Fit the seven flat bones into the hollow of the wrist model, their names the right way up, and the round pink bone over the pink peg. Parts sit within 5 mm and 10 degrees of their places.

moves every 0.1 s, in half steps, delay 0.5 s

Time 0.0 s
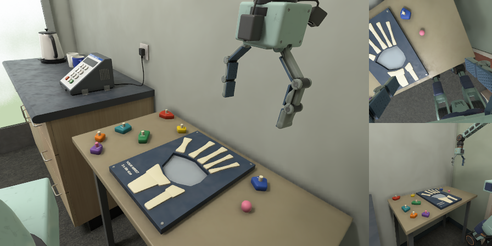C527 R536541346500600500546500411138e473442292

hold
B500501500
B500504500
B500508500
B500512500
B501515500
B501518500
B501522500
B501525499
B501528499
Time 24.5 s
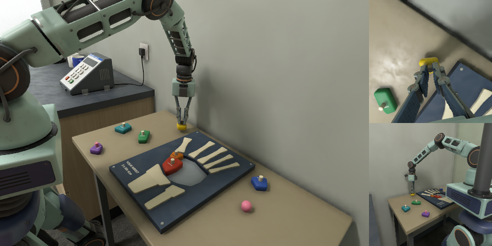C527 R503610470500600499600500495011e479491402

R505498437500580500500
R504500435500580500500
R506500434500578500500
R507500435499578501500
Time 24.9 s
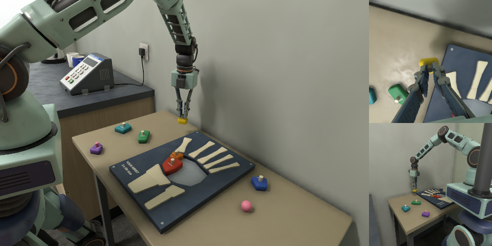C527 R504600462501600499592499460011e476480396

R507500435499580501500
R505500437500580500500
R505498437499578499500
R505498437499578499500
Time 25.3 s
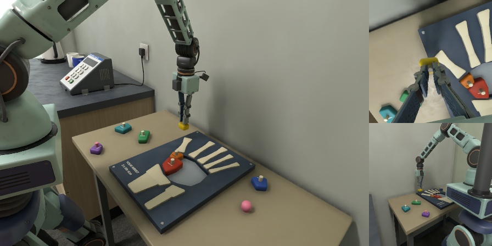C527 R505600448501600499553499415011e472472391

R505500437500578500500e488482484
R506504434500574500500
R507508435499562501500
R505518445499540501500
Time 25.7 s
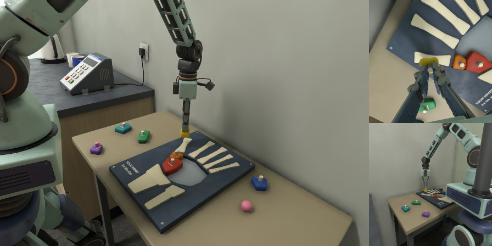C527 R506600434500600499496499400011e468466388

R504528456499520499500
R502532472
R501526489
R500514497500500500500
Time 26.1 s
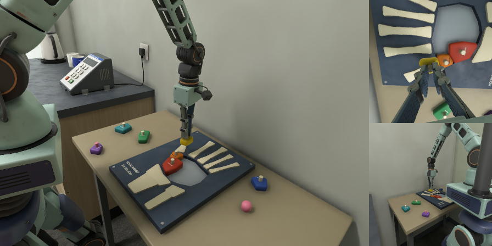C527 R507600420501600499442500419011e464461384

hold
hold
R500500500
R500502500
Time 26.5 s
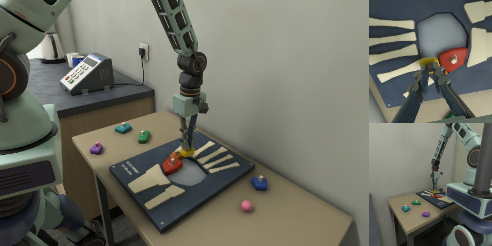C527 R508605410501600499427500432011e466462383

R500508500
R499518501501500501500
R499524501
R500524500
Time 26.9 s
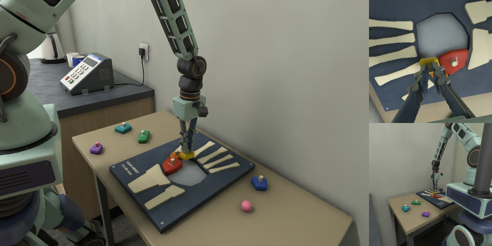C527 R508607410501600499427500432011e467463384

R499520501
R497516505
R498512504
R499508501500500500512
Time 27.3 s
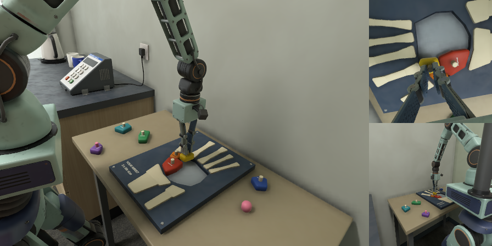C527 R508609410500600499427499432011e468464384

R500504500
hold
hold
R500498500
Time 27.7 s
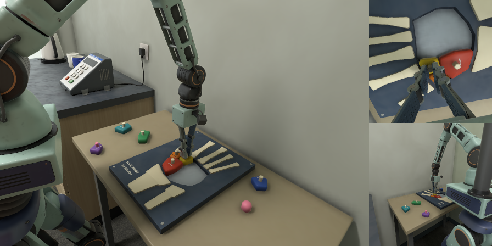C527 R507613411500600499427499432011e470467386

R500486500
R496470501
R479452503500494500500
R456444507500486500500
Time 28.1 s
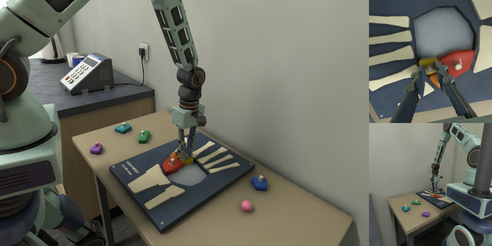C527 R507614411500600499427499432024e471468386

R426456512500474500500
R401478518500464500500
R390494520499460501500
R391498519499458501500
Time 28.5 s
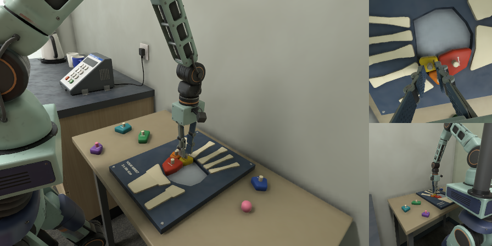C527 R506610411500600499427500432024e469466385

R391500519499458501500
R390500520500458500500
R388502519501456501500
R391502519500456503500e462490512
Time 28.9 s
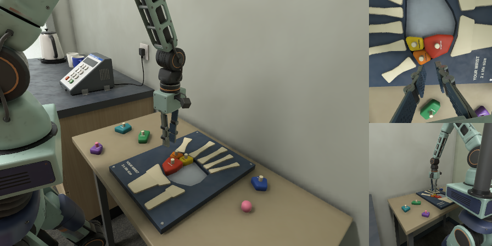C527 R489602414500600500443500418024e458457384

R390500520500458503500e461492516
R390500520499458501500e453494520
R390502520500458500500e452496524
R393506517501460501500e455500524
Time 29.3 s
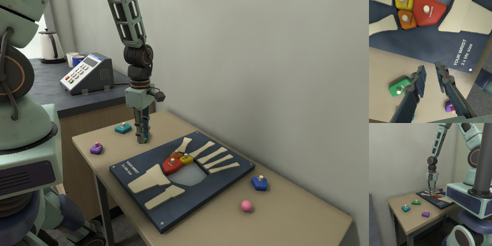C527 R465602418501600499472500404024e447452387

R406512514500464503500e460506530
R426518512500468503500
R453522510500480503500
R477524504
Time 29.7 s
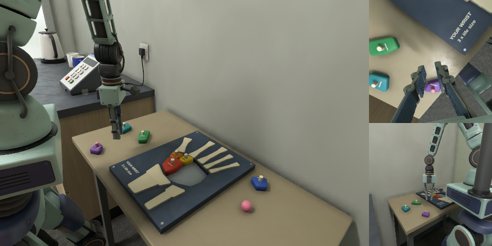C527 R442602423501600499504499400024e437450391

R493514501
hold
hold
R500500500
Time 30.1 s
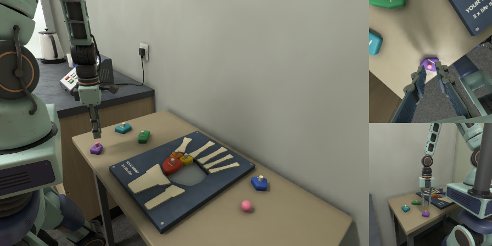C527 R423605426501600499530499405024e427451398

R500504500500498500503
R501512501
R504522502501500499500
R503530500
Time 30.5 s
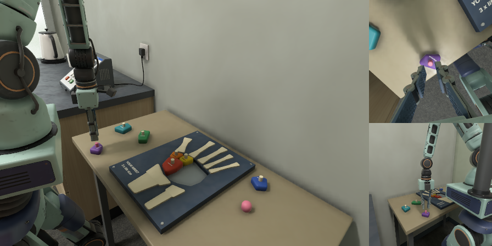C527 R421607426500600499531499405024e425453401

R501534499
R500526500
R500518500500500500480
hold
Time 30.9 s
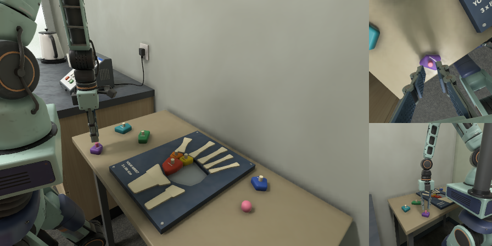C527 R422609426500600499531499405027e425454403

hold
hold
hold
hold
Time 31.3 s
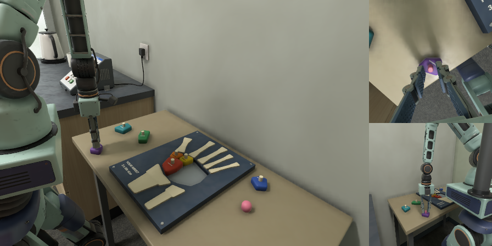C527 R422615426500600500531499405027e423459409

R500498500
R500486500
R500472500
R506448498500504500500
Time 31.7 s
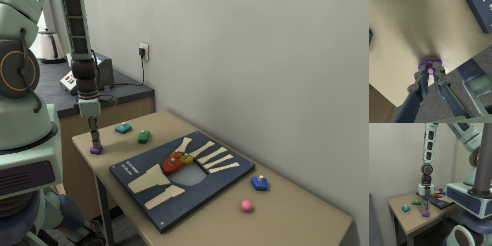C527 R422616426500600500531500405011e423459410

R516430491500510500500
R542436479500526500500
R570454467500542500500
R589478459499554501500
R595492456500560500500
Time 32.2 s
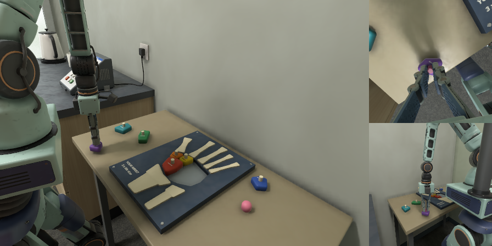C527 R422612426500600500531499405011e424457407

R598500454499564499500
R596500452499564499500
R596500452499564499500
R598498454499562499500
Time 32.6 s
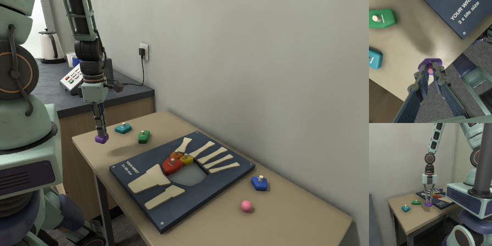C527 R433600421500600500508500400011e429448391

R598498454499562499500
R599498452500564497500
R598500454500564497500e538510480
R598500454499564499500
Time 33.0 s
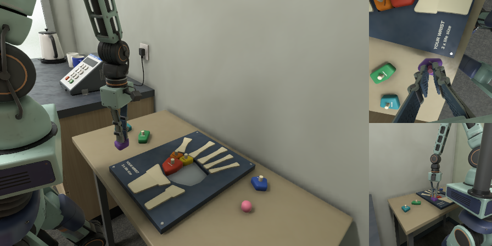C527 R451599412500600500467500406011e438447384

R598500454499564499500
R596498452499562499500
R595502453500556497500
R590508457501548499500
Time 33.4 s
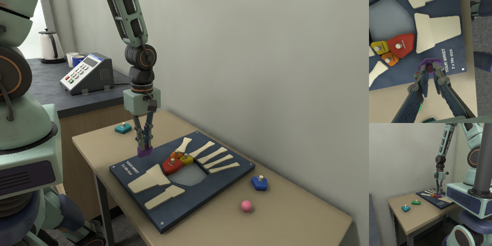C527 R475599400500600500423500436011e446448379

R572520466499532499500
R548530476499516499500
R525530489
R510524496
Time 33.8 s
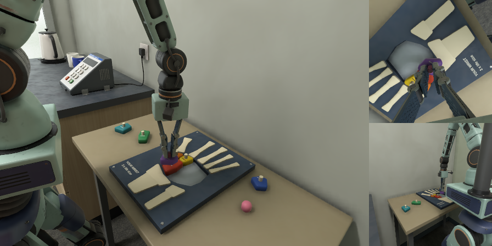C527 R495599390500600499402500478011e455451375

R500514500
R499504501
hold
hold
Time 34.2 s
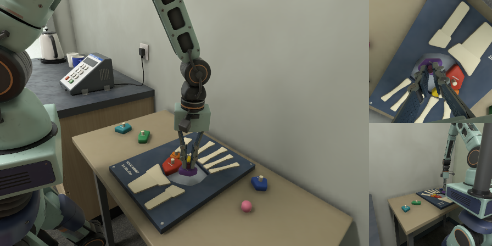C527 R509604383500600499400500499011e464457375

R497508500
R494518500
R496526498500500503500
R500526500
R501522499
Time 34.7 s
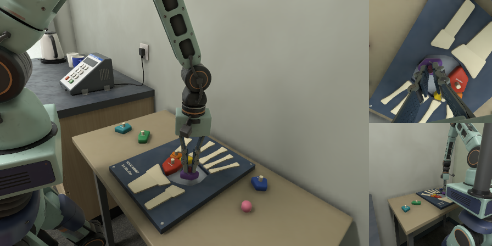C527 R509606383501600499400501499011e467459375

R500516497
R499512496
R500510497500500500512
hold
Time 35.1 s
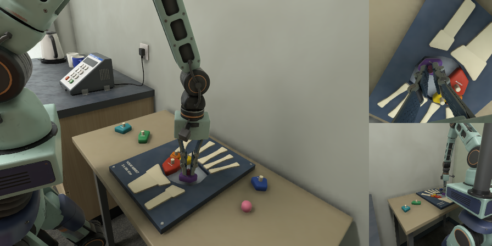C527 R509610383500600499400500498011e469462376

hold
hold
R500498500
R500486500
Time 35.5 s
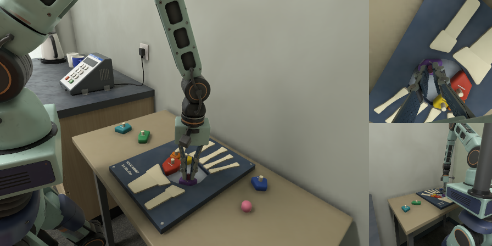C527 R509614382499600499400499499011e472464376

R503472500
R517454501500498500500
R540444502e481478485
R571456504500496500500
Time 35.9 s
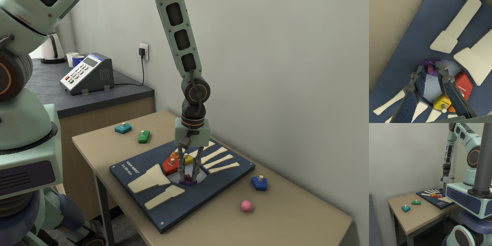C527 R509614382499600499400499499024e472465376

R594476507500494500500
R607492509500494500500
R609498508500496500500
R607500507501496499500
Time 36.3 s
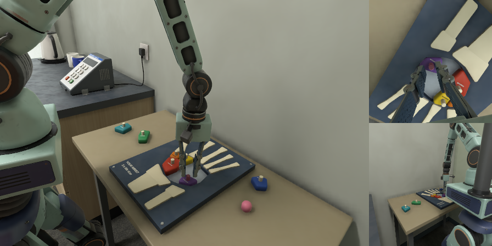C527 R510608382500600499400500498024e469461375

R607502507501494499500
R609504508500494497500
R606506508500494497500
R592510507
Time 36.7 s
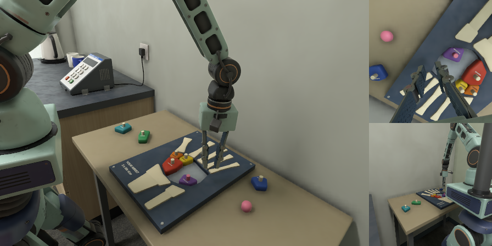C527 R526602384499600499400499495024e473465374

R571518504500496497500
R545522503
R523522501
R508512501
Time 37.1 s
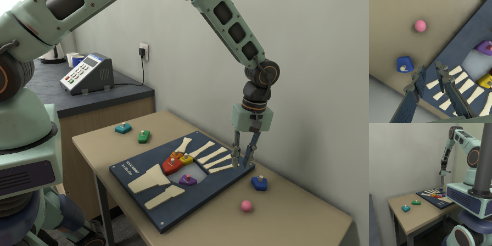C527 R552602385499600499400499490024e485478374

hold
hold
R500500500
R501502501500500500503
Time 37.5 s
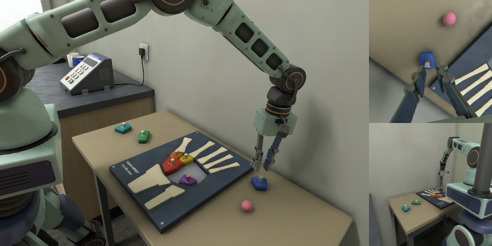C527 R568606386499600499401499487024e493492374

R501512501
R501524501
R501532501
R501532501
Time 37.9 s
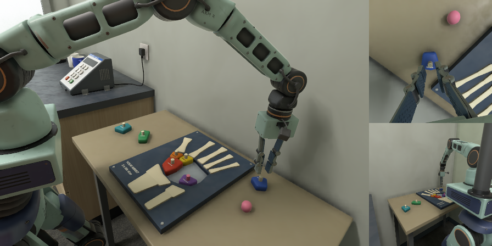C527 R569607386500600499401500487024e493494374

R500526500500498500500
R500518500500498500480
hold
hold
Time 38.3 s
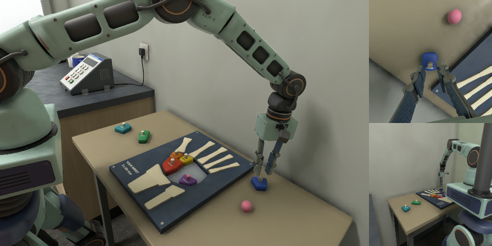C527 R569610387500600499401500487027e494496375

R500500500
hold
hold
R500498500
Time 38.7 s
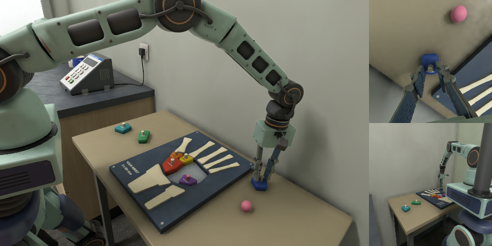C527 R569616387500600499401499486027e495499375

R500486500
R500472500
R497452500500498500500e489468491
R490438501500490500500
R474438501500472500500
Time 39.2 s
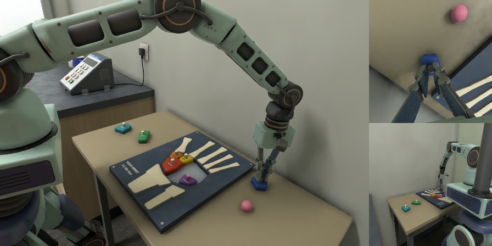C527 R569616387500600499401500486011e495500375

R456454502500454500500
R443472502499438501500
R435484502499428501500
R432494501500424503500
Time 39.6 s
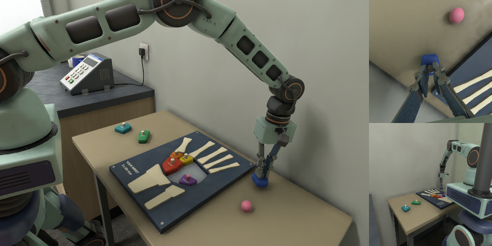C527 R569611387500600499401500486011e494496374

R432498501500424503500
R432500501501424501500
R431500500500424500500
R431498500499424501500e478468472
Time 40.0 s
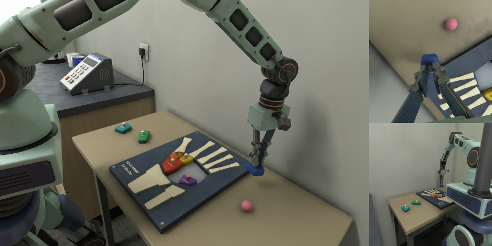C527 R560600387501600499410500456011e488482372

R432498501499424501500
R435500502500426503500
R432500501500424503500
R431500500499424501500
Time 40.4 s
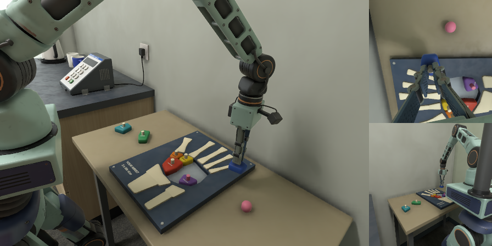C527 R545600388500600499449500414011e482472367

R431500500500424500500
R432500501501426501500
R433500500500426503500
R433502500499432501500
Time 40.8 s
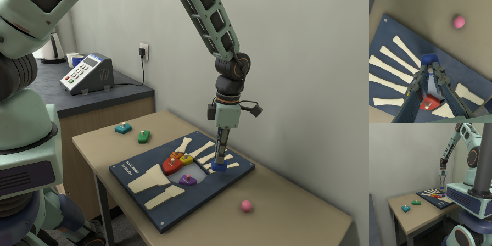C527 R532599388500600499496499400011e477465361

R433508500499446501500
R443520502500466503500
R456530502501484501500
R474532501
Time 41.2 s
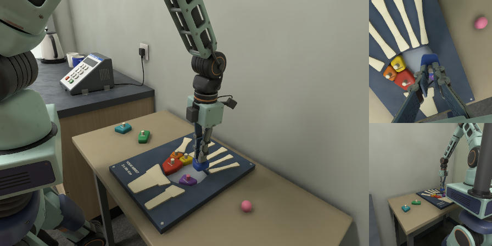C527 R515600388500600499557499418011e471460357

R486526499
R497514500499500501500
hold
R500500500500500500500
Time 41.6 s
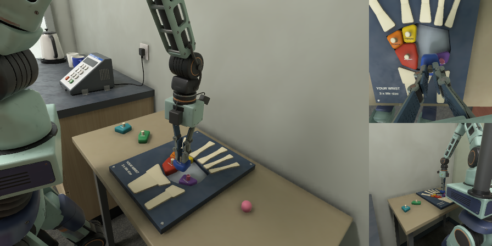C527 R502601388500600499585500447011e468457357

hold
hold
R500508500
R500518500
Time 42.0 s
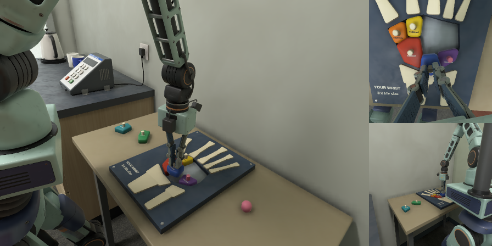C527 R498607388499600499586500449011e470459359

R500522500
R500524500
R499520499
R499516499
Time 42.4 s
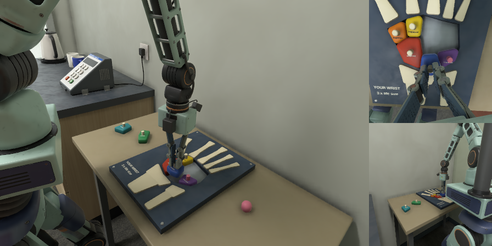C527 R498607388499600499586500449011e470459359

R499512499
R500508500501500499512
R500504500
R500504500500500500500
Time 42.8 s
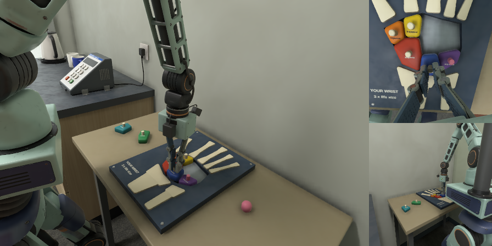C527 R498611388499600499586500449011e473462361

hold
R500496500
R500484500
R499470501
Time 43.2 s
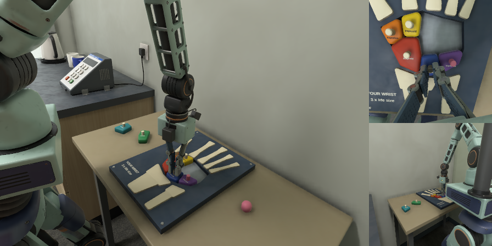C527 R498614388500600499586500449012e474463363

R485454516e471472483
R471444536
R454458559
R440480580
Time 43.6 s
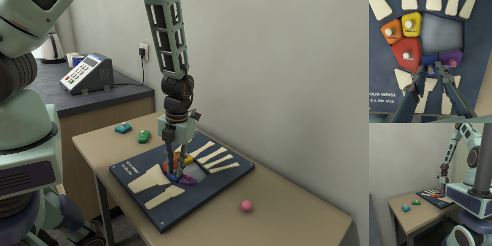C527 R498614388500600499586500449024e475463363

R431494591
R429498589
R431500588501502501500
R431500588
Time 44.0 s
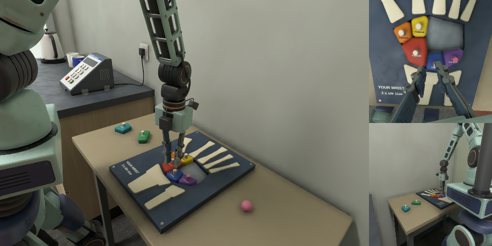C527 R496607390500600500586500449024e468457361

R429502589
R428502590
R429500589501502501500
R432500589
